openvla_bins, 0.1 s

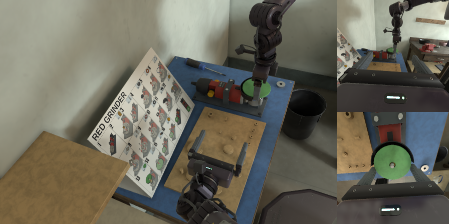R 334 -91 1082, 12 65 75, 43 -72 55, 97. L 150 81 821, 43 -71 55, 89 26 -37, 110. Base. Camera 898, -12 -65 -75

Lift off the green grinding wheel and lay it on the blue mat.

127 122 122 128 129 129 203 128 128 128 128 128 128 255 128 128 128
